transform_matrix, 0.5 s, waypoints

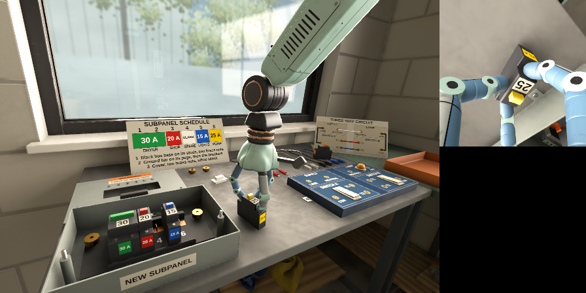R 351 2 63, 0 0 -100, -2 100 0, 32, tips 0 -15 140, 28 7 145, -28 7 144. Base. Camera 59 332 330, 76 -57 -30, -59 -81 5
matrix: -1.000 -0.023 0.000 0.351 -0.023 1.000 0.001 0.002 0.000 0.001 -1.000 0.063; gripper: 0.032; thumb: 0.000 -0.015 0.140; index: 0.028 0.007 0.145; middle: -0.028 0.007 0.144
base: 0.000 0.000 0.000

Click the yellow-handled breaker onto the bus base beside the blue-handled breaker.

matrix: -1.000 -0.013 0.000 0.351 -0.013 1.000 0.001 0.002 0.000 0.001 -1.000 0.077; gripper: 0.017; thumb: 0.000 -0.014 0.140; index: 0.003 0.002 0.134; middle: -0.004 0.002 0.134
base: 0.001 0.000 0.000
